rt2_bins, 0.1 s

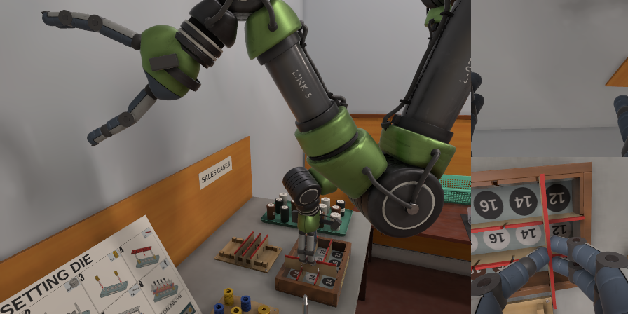R 373 0 86, -4 12 -99, 2 99 12, 0, tips 0 -7 145, 12 7 146, -12 7 146. L 559 469 600, 88 46 -13, -11 -6 -99, 126, tips 0 75 145, 12 -74 147, -12 -74 147. Base. Camera 201 748 604, 44 -86 -28, -90 -44 -6

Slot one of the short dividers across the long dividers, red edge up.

0 127 128 127 128 126 128 255 128 128 128 128 128 128 128 128 128 128 128 128 128 128 128 0 128 128 128 128 128 128 128 128 128 128 128 128
